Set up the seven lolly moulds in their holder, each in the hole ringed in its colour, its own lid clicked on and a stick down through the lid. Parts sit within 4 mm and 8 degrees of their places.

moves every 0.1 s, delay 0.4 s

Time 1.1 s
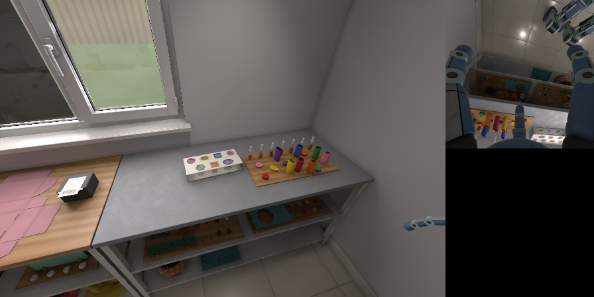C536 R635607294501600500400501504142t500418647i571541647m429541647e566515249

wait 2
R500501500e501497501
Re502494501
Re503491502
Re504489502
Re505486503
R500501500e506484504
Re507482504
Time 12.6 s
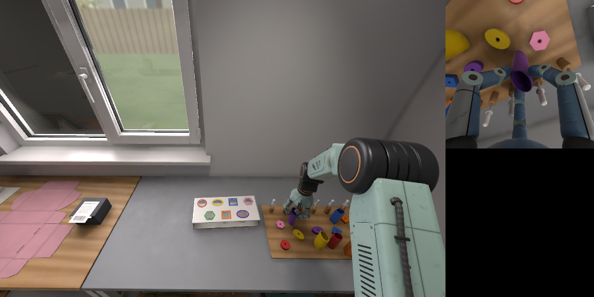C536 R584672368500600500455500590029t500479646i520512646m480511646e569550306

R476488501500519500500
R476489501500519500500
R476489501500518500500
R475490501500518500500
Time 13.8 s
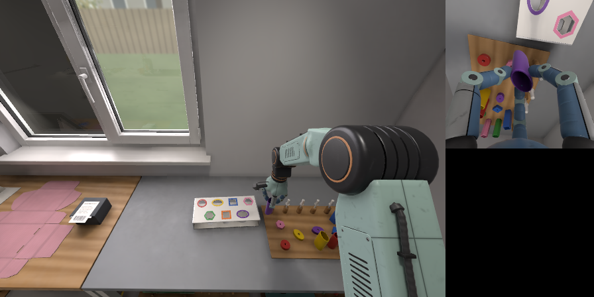C536 R554655369500600501536499593029t500479646i520512646m480511646e554539299

R474499501500519500500
R474501501500518500500
R472504501500516501500
R473508502500513501500
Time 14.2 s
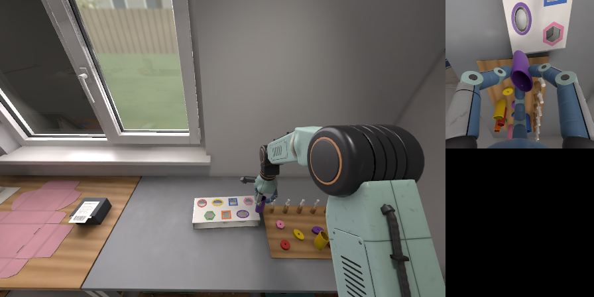C536 R542653369500600501560499580029t500478646i520511646m480512646e548539299

R481510501500508500500
R490511500
R497507500
hold
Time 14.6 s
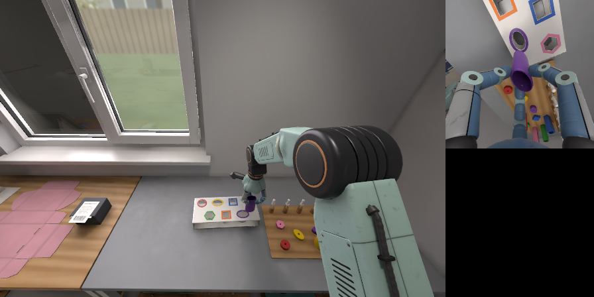C536 R530653370500600501580500560029t500478646i520511646m480512646e543540300

R500500500500501500500
hold
hold
R500502501501499501500
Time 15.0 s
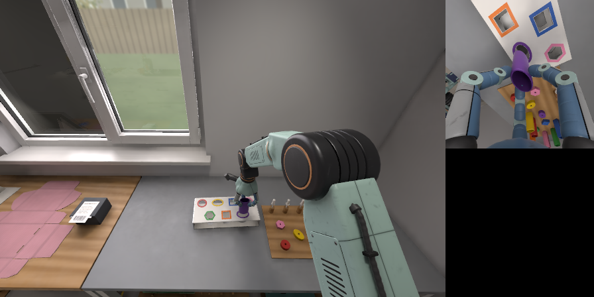C536 R525657370500600501584500555029t500478646i520511646m480512646e540543301

R500506501
R501510501
R500512502501500500500
R500510501
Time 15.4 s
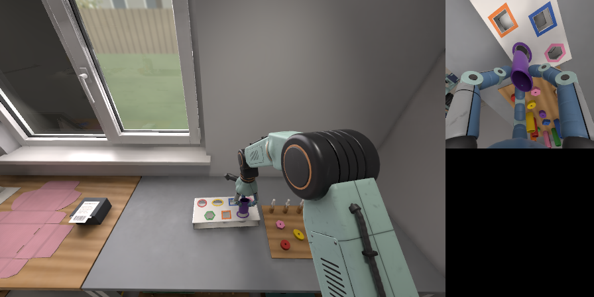C536 R525657370500600501584500554029t500478646i520511646m480512646e540543302

R500508500
R500508500
R500509500
R500512500
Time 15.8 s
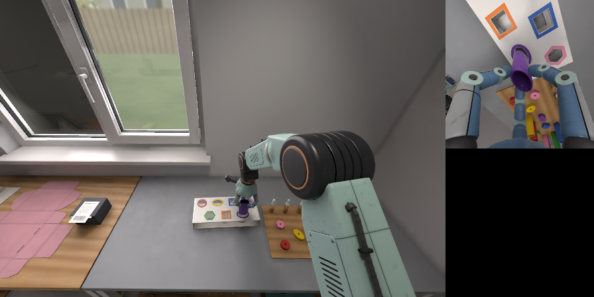C536 R525661371499600502584500554029t500478646i520511646m480512646e540545303

R500515500
R500517500
R501519500i488495495m509496496
R500518500
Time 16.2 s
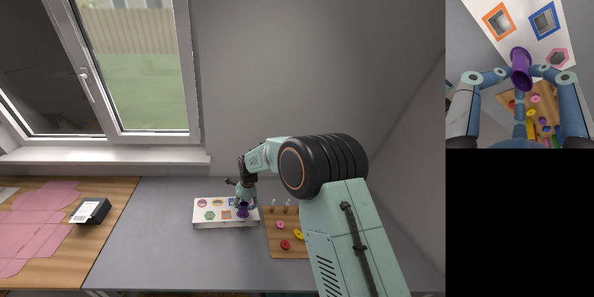C536 R525665371499600502584500554029t500478646i520511646m480512646e540547304

R500516500
R500512500
R500508500
R500504500
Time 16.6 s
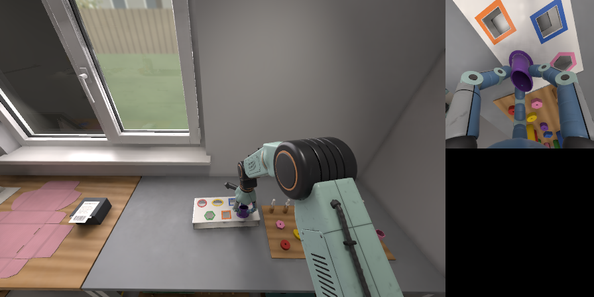C536 R525672371499600502584500554029t500478646i520512646m480512646e539551307

hold
hold
Rt500503499i495497498m505498499
R500500500t500500501i499500500m500500501
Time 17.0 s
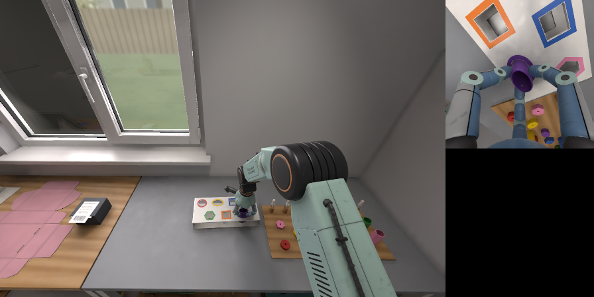C536 R525678371499600503584500554029t500479646i520512646m480511646e539554309

R500499500t500498500i502501500m498501500
R501497500t500496500i503502500m497502500
R502492499t500488500i509505500m491506500
R504487498t500486500i511506500m489507500
R513482495500501500500
R524479492500503500500
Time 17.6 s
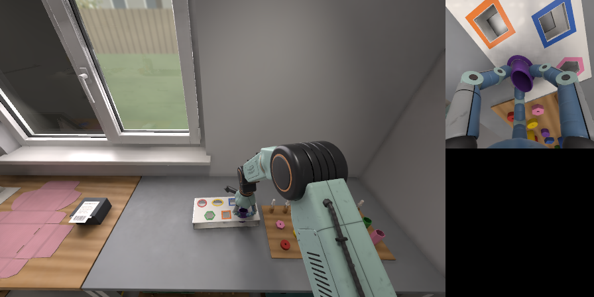C536 R525677371499600503584500554032t500477647i521513647m479512647e539554309

R536480487499505500500
R545483484499508500500
R549488483499509500500
R550491482499509499500
